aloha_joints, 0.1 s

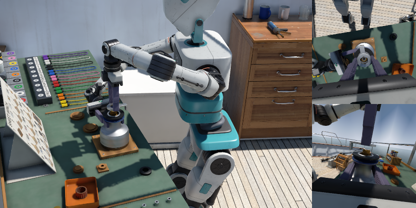R joints 72 14 -100 61 0 64 -113, 436 146 126, -38 92 -2, 92 38 0, 58. L joints 127 32 -113 101 -60 83 -106, 435 141 210, -1 0 -100, -24 97 0, 52. Torso joints 363. Base. Camera 460 1716 1116, -11 -86 -50, -99 12 2
[2.214, 0.563, -1.980, 1.758, -1.046, 1.456, -1.849, 0.40, 1.258, 0.239, -1.745, 1.060, 0.009, 1.113, -1.966, 0.45, 0.363, 0.000, 0.000, 0.000]

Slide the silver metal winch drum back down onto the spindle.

[2.213, 0.564, -1.981, 1.763, -1.049, 1.452, -1.846, 0.33, 1.256, 0.242, -1.743, 1.062, 0.010, 1.114, -1.967, 0.37, 0.364, 0.000, 0.000, 0.000]
